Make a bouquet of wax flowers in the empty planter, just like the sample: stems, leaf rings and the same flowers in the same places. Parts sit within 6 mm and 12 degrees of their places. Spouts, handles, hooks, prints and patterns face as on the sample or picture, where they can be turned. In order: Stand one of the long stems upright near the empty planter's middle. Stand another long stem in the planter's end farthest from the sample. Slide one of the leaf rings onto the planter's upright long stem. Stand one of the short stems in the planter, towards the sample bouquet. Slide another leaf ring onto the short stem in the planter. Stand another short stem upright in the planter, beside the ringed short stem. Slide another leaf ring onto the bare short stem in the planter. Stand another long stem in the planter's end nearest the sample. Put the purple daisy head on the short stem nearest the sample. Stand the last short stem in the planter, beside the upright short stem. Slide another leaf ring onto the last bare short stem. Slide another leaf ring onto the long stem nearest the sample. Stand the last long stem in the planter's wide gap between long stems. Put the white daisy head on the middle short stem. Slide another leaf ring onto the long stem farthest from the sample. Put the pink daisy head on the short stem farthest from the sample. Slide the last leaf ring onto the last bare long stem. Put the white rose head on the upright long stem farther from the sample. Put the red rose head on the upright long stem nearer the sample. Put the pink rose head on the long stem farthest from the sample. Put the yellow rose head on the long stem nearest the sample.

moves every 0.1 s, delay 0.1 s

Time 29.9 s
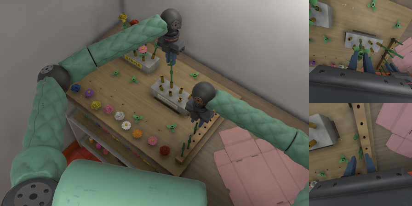C556 R548780409500600500577499437027e646725329 L521751470504599486577488438017e410713413

R500509499 L501519495
R500508499 L501521495e506509498
R500505499 L501515496
L501508497
R500499499 L500502498
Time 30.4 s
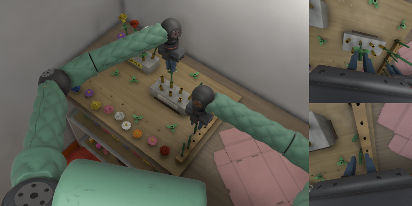C556 R548784409500600499577499437027e645727329 L522760468504599486577488438017e410716412

L500500499
R500499499500500500473 L500499499500500500510
hold
hold
hold
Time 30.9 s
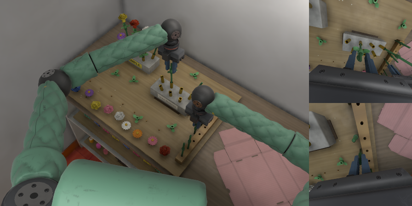C556 R548784409500600499577499437007e645727329 L521761468504599486577488438027e410716412

hold
hold
R500491499 L500492499
R499483499 L499484501
R499473499e498494506 L498472503
R498466501e497491509 L496466504
